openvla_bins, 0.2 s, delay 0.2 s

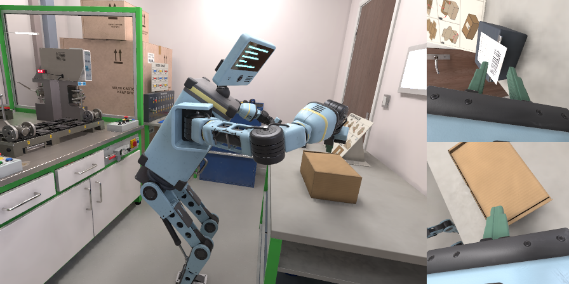R 470 28 1025, 26 64 73, 86 19 -47, 0. L 539 -71 1887, 82 58 -3, -54 78 32, 35. Base. Camera 485, 6 -96 -26

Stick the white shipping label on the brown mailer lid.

128 128 128 128 128 128 0 130 128 128 128 128 128 81 128 128 128
